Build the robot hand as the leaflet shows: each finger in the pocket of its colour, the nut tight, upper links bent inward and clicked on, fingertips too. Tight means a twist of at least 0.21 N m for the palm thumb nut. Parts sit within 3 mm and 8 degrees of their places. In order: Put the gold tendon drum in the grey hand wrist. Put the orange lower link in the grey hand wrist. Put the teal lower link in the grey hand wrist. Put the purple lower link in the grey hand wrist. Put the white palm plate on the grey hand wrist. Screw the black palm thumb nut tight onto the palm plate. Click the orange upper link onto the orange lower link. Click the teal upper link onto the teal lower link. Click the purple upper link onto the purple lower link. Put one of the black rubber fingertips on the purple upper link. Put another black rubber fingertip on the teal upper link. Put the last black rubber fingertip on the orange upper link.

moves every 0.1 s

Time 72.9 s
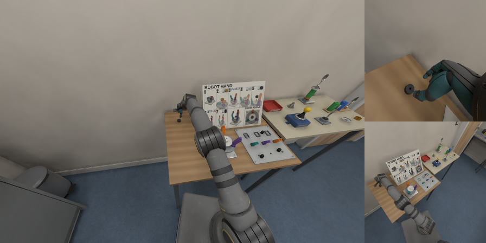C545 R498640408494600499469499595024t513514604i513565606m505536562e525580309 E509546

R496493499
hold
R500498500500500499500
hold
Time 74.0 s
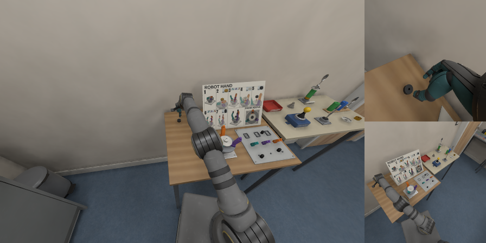C545 R497638408500600500469500595024t513514604i513565606m505536562e524580308 E509546

hold
R501509500
R501519501
R501532501
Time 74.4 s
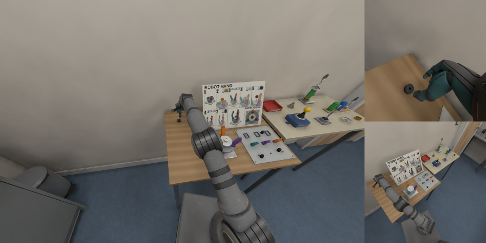C545 R497640408500600500469500595024t513514604i513565606m505536562e523581308 E509546

R501539501
R501538500
R501531500
R501519500
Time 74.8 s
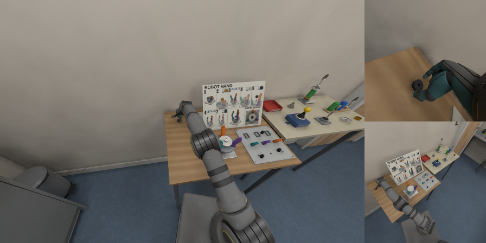C545 R497652408500600500469500595024t513514604i513565606m505536562e523585310 E509546

hold
R501503499
hold
hold
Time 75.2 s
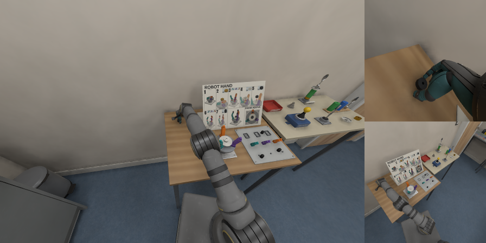C545 R497655408500600500469500595024t513514604i513565606m505536562e523586311 E509546

hold
Rt500505500i500494500
hold
Ri500494500
Rt500504500i500494500
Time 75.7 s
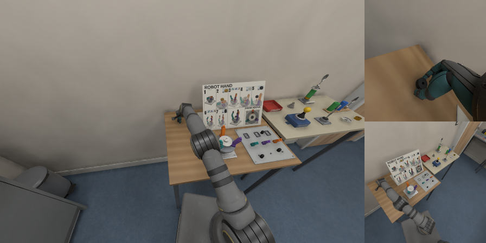C545 R497655408500600500469500595018t513518604i513560606m506536562e523586311 E509546

Rt499504500i500494500
Rt499504500i500494500
Rt499500500i500498500
Rt501505499i501493498
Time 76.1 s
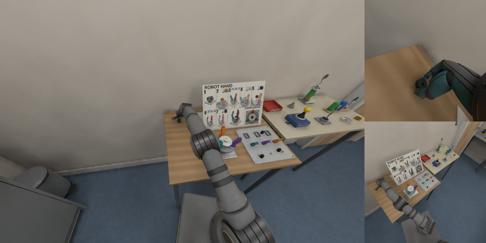C545 R497655408500600500469500595014t512520605i513556606m506536562e523586311 E509546

Rt502510497i502489496m500500497
Rt502515496i502486495
R501494500
R502484499500499500500m500500497
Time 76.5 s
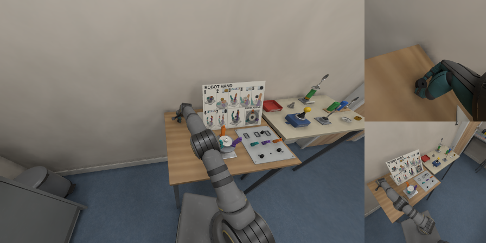C545 R497655408500600500469500595012t513520604i513554605m506537560e523586311 E509546

R505468496500497500500
R510453492500495500500m500500497e506473488
R516440487500491500500
R522432481500488500500m500500497
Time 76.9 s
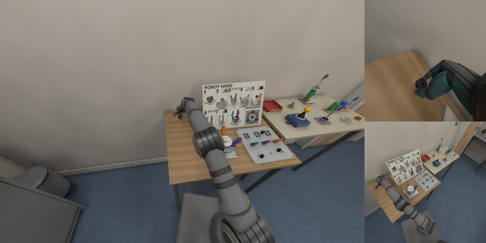C545 R500642406500600500464500593012t513521604i513554605m506537557e525578307 E509546

R531434473500483500500
R542443463499478500500
R552459454499473500500m500501498
R558476448499470500500
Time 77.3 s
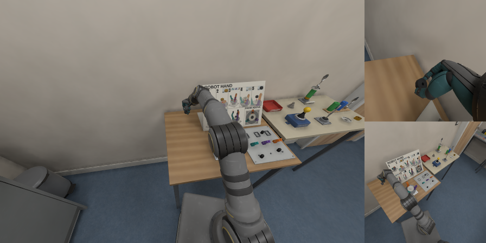C545 R512623396500600500445500583012t513521604i513554605m506537554e536563299 E509546

R561488445499468500500
R563496444499467500500
R564498443499467500500
R564499443499467501500
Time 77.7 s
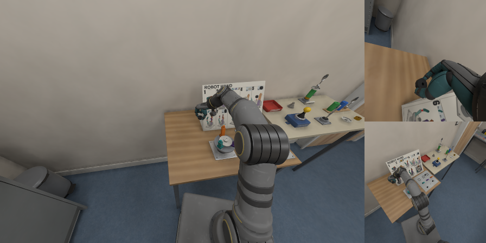C545 R532620378501600500419500559013t513521604i513554605m506538553e548555290 E509546

R564499443499467501500
R564500443499467500500e517496490
R561501446499468500500
R556503451499471500500
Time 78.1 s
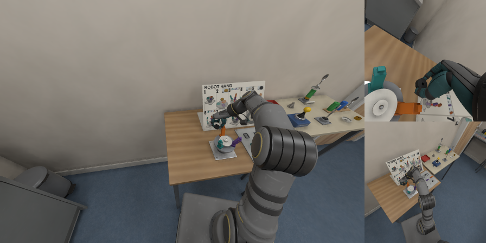C545 R552620360501600501403500526013t513521604i513554605m506538553e554552285 E509546

R544508462499477500500
R529516476499485500500
R514517488
R506513495
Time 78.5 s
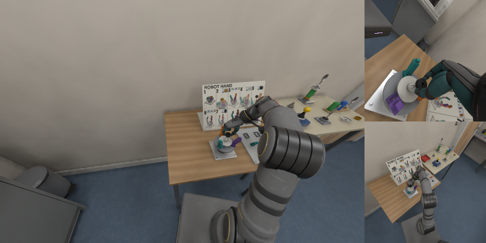C545 R563624351500600501400500505013t513521604i513554605m506538553e557553285 E509546

hold
hold
hold
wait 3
R499500501
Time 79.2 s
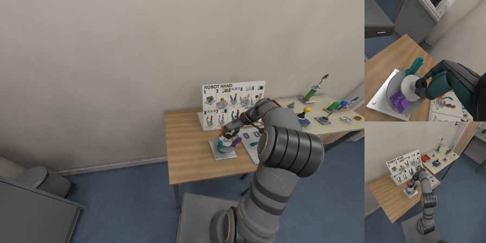C545 R564626350500600500400500505013t513521604i513554605m506538553e558553286 E509546

hold
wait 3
R500500500
R498502500
R497503500
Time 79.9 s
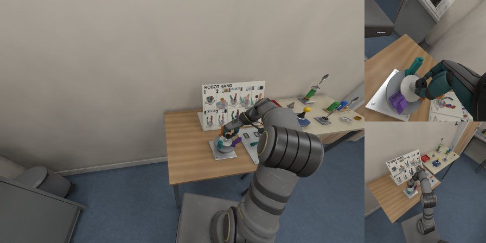C545 R563626350500600500400500505013t513521604i513554605m506538553e557553286 E509546

R497503500
R499504500
R500504500
R500505500
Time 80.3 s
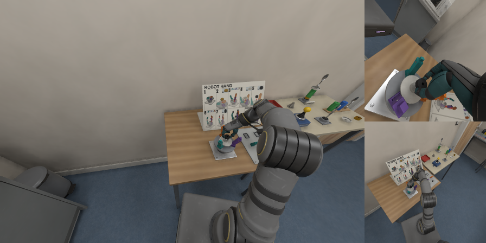C545 R562627350500600500400500505013t513521604i513554605m506538553e557553286 E509546

R500505500
R501506500
R500506500
R500505500
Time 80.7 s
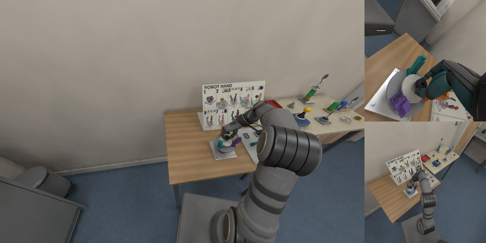C545 R563629350500600500400500505013t513520604i513554605m506538553e557554286 E509546

hold
hold
R500500500
Rt500514497i502488497
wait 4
R500500501499515501500
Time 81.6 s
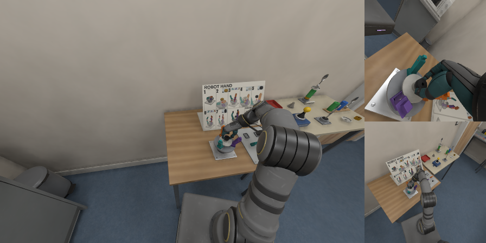C545 R563629350500600500400500505013t513520604i513553605m506538553e557554286 E509546

R500500502499529501500
R500500502499541500500
R500501502500545500500
R501501501500546500500
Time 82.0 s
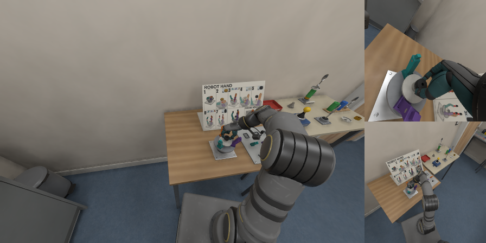C545 R562629351500600499409500541013t512520605i513553605m506538553e556550280 E509546

R501501501500546500500
R501501501500546500500
R501501501500546500500
R502501501500546500500t503515496
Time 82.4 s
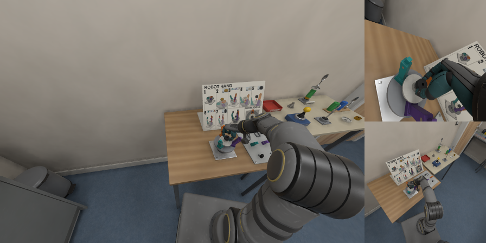C545 R563629351500600499442501581013t511520605i513553605m506538553e552546269 E509546

R502501501500546500500
R502501500500546499500
R502501500500543499500
R501501501501532499500
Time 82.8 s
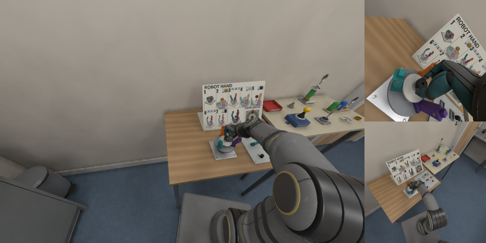C545 R563629351500600498489502599012t512521604i513554606m506538553e550545260 E509546

hold
hold
hold
hold
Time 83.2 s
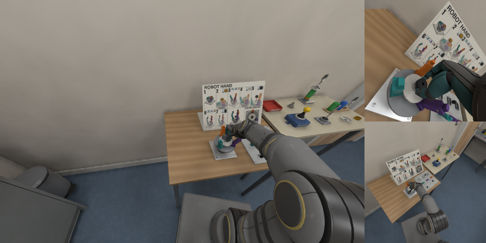C545 R563629351500600500505500600013t512521604i513554606m506538553e549545258 E509546

hold
R500500500t502508498i501493498
R500499498t500501500i500499500
R500498496t500499500i500501500
R501498494t500498500i500501500
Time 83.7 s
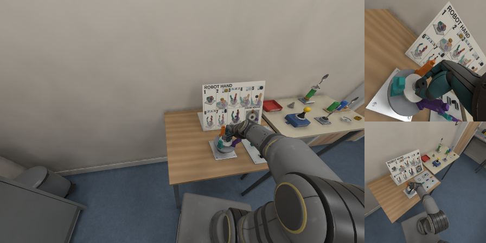C545 R563629350500600500505500600015t512520604i513557606m506538553e549545257 E509546

R507499490t500497500i500501500
R513499487t500496500i500500499
R514500482t500492500i500506499m500499503
R510500479t501495500i501504498m500500505
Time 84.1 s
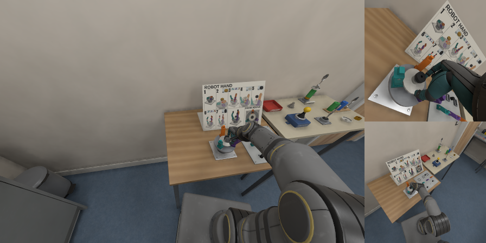C545 R566629346500600500505500600025t512515604i512567606m506537554e548545254 E509546

R501500478t501497500m500500505
R492500480i501497499m500500505
R484500487i501494499m499500504
R478499494i502491500m499499504
